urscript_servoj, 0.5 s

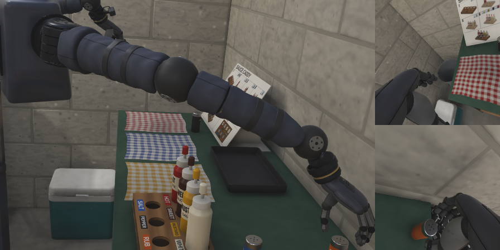R joints 85 65 -119 37 -83 35 -150, 538 -760 110, 0 0 -100, 64 -77 0, 56, tips 15 12 124, 21 83 126, 4 84 125, -13 84 122, -28 86 109. L joints 57 88 -42 133 67 -85 63, 429 375 302, 0 0 -100, -94 -34 0, 96, tips 15 12 123, 21 -106 124, 4 -106 125, -13 -107 122, -28 -104 102. Torso joints 791. Base. Camera -205 -1251 605, 51 80 -33, 86 -51 9
servoj([1.4800, 1.1358, -2.0688, 0.6466, -1.4432, 0.6055, -2.6183]) # right
rq_move(106) # right
set_thumb([0.015, 0.012, 0.124]) # right
set_index([0.021, 0.083, 0.126]) # right
set_middle([0.004, 0.084, 0.125]) # right
set_ring([-0.013, 0.084, 0.122]) # right
set_little([-0.028, 0.086, 0.109]) # right
servoj([0.9966, 1.5425, -0.7358, 2.3148, 1.1620, -1.4754, 1.0971]) # left
rq_move(0) # left
set_thumb([0.015, 0.012, 0.123]) # left
set_index([0.021, -0.106, 0.124]) # left
set_middle([0.004, -0.106, 0.125]) # left
set_ring([-0.013, -0.107, 0.122]) # left
set_little([-0.028, -0.104, 0.102]) # left
set_torso([0.791])
set_base([0.000, 0.000, 0.0000])

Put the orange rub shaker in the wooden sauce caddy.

servoj([1.3318, 1.0710, -2.0108, 0.5296, -1.3352, 0.5438, -2.6916]) # right
rq_move(102) # right
set_thumb([0.015, 0.010, 0.124]) # right
set_middle([0.004, 0.083, 0.125]) # right
servoj([0.9964, 1.5438, -0.7359, 2.3152, 1.1623, -1.4744, 1.0972]) # left
set_base([0.000, 0.000, -0.0004])
